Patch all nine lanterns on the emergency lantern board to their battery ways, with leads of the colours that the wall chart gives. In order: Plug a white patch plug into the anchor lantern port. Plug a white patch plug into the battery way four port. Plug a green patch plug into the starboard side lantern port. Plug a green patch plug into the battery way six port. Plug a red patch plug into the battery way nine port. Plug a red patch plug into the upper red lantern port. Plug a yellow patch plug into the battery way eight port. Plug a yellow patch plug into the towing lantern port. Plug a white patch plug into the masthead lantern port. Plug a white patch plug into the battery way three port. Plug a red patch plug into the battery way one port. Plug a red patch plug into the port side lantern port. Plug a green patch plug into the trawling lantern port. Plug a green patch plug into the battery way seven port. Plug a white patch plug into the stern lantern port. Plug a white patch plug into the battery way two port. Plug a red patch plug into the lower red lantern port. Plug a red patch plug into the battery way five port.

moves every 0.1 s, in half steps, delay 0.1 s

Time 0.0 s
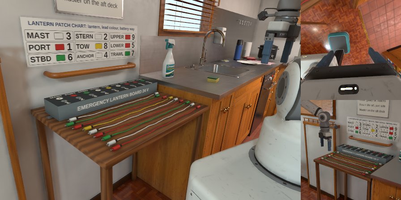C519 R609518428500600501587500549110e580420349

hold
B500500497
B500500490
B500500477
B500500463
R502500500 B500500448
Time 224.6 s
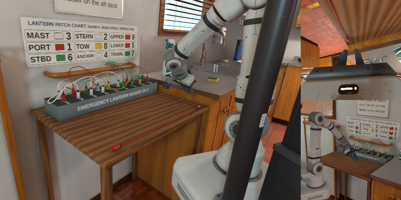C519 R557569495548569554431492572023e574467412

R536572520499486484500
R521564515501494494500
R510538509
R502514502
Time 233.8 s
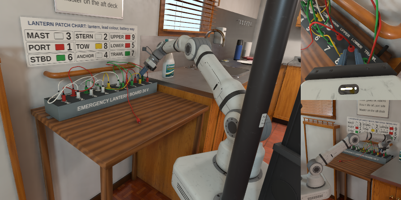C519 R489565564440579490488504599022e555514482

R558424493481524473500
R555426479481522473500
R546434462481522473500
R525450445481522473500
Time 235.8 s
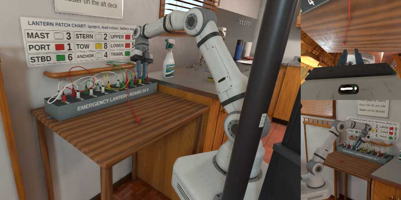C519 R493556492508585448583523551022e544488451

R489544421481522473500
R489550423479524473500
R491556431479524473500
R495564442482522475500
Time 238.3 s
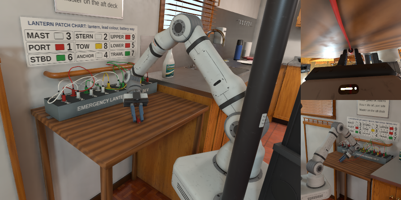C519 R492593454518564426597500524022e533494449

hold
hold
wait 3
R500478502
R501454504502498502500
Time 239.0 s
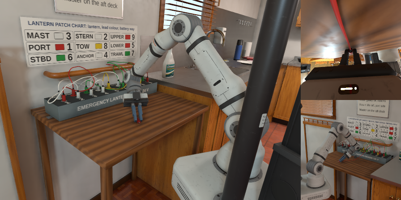C519 R492593454518564426597500524013e533494449

R498428512511498506500
R495414521522498509500
R492408538530496511500
R490408550533494513500
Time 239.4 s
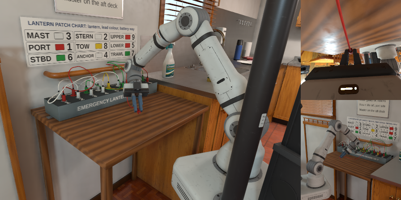C519 R492577458516573433597502525013e541485441

R486412563533496513500
R485414567534496513500
R485416571534496513500
R483416572535494515500
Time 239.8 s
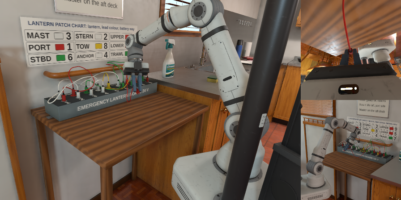C519 R489559471510588454595504530013e547479436

R484418574535494515500
R484416574537496514500
R484416574537496514500
R484414574537496514500
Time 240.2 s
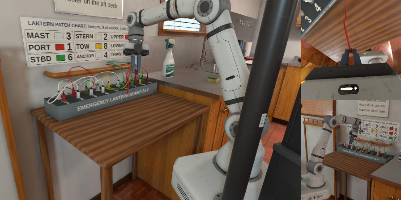C519 R486543485503597475594506534013e550478434

R482414574535496515500
R475418571535494515500
R456430566537494514500
R432446554537496514500
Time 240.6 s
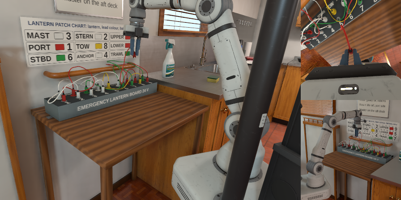C519 R482525500493600500592506539013e551477434

R408478533537496514500
R397510517537496514500
R410546507537494514500
R432572505535494515500
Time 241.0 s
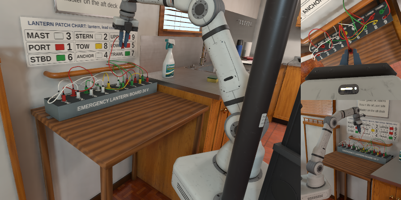C519 R465519508484595526590504543013e544480434

R467592507535496515500
R491604510533496515500
R508608509529496514500
R513608508524496510500
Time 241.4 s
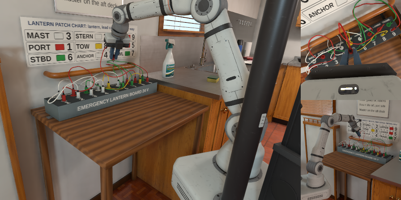C519 R456539511472582550588502547013e547477427

R511608502515498506500
R508600501
R504584501
R502562502
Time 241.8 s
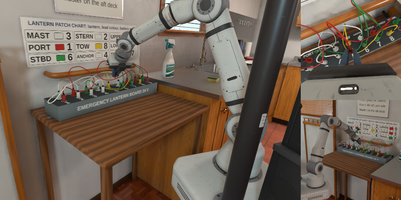C519 R458558512469576557588500548013e546477428

R502534498
hold
hold
hold
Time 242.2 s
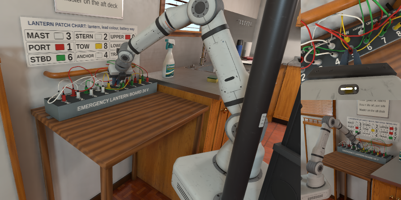C519 R458567512469576557588500548013e543479430

R498510502500500498500
R499522504
R497526507
R495520507
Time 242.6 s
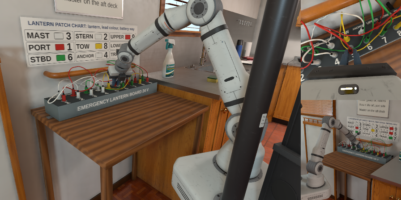C519 R458570512469577556588500548013e542480432

R493510509
R492504513
R487500520
R484500527
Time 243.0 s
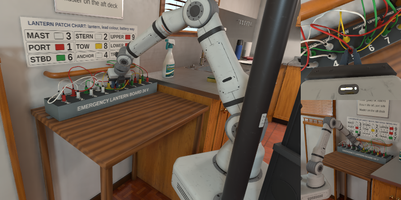C519 R456572514469577556588500548013e540482433

R483500531
R484500529
R491498518
hold
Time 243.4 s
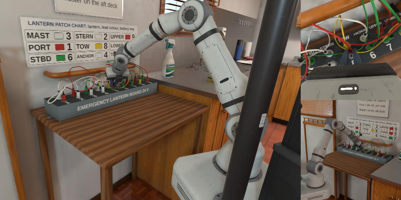C519 R453572521469577556588500548013e537485437

R505496493
R508494485
R511494480
R511496482
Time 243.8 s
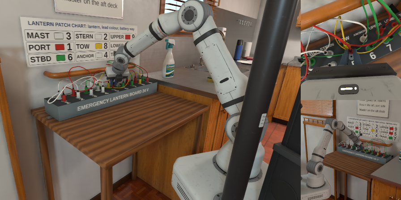C519 R454571519469577557588500548013e538483435

R508498489
hold
hold
hold
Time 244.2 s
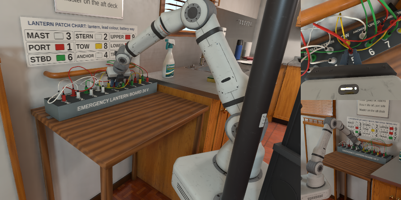C519 R455571517469577557588500548013e539483434

R500502500
R500506500
R500510500
R500512500
R500512500
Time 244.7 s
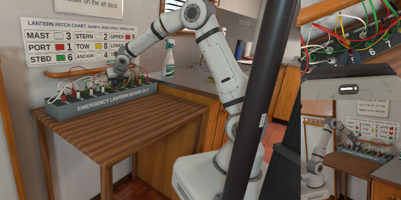C519 R455572517469576557588500548013e539483435

R502514500
R502516500
R502520500498500498500
R502522500
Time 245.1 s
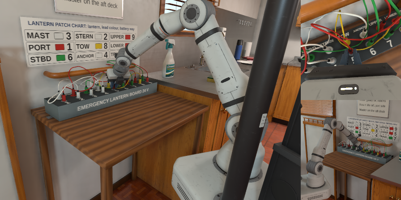C519 R455573517468576557588500548013e538483435

R502526500
R500530500
R502524500
hold
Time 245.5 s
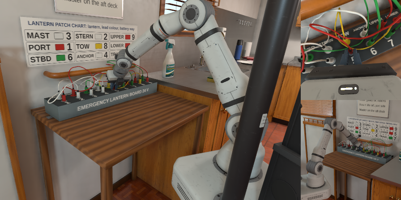C519 R455575517468575557588500548013e538484435

hold
R502512500
R502502500495500497510
R502500500497500496509
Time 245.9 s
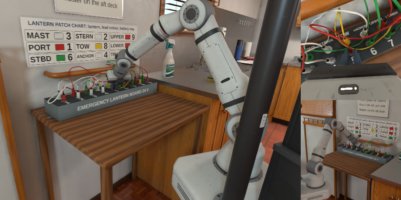C519 R455575517468576557588500548013e538484435

hold
hold
R502494498
R508478487
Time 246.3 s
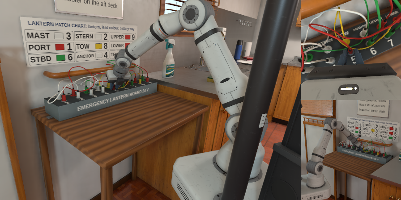C519 R455575517469577556588500548022e538484435

R514458473
R521436458
R526420449
R533414444
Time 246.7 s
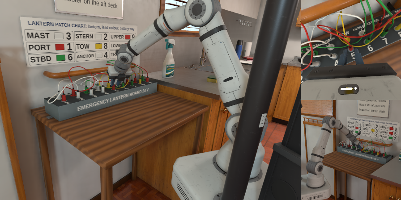C519 R458565511469577557588500548022e546477428

R537414441
R540420437
R548426433498500500538
R559440429
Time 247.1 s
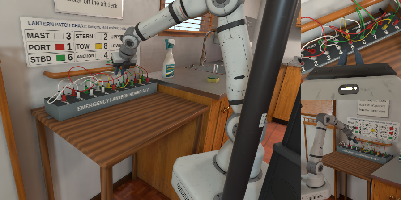C519 R466547498469576557588500548022e561470416

R565450428
R567460428
R564466433
R554474447
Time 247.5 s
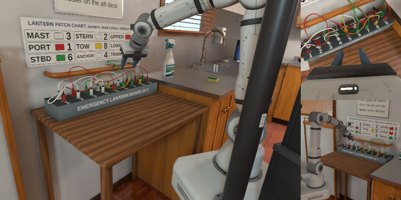C519 R478538485469577556588500548052e574467407

R540482461
R521492478
R507498493
hold
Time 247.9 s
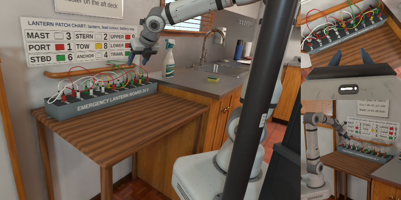C519 R487533475469577556588500548060e585466401

hold
hold
hold
hold
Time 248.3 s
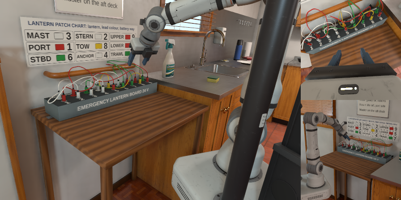C519 R487534476469577556588500548060e585466401

hold
hold
hold
hold
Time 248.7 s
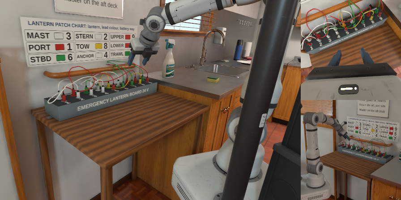C519 R487534476469577556588500548060e585466401

hold
hold
hold
hold
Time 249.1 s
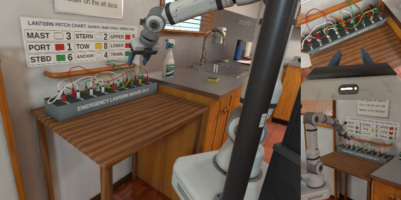C519 R487534476469577556588500548060e585466401

done
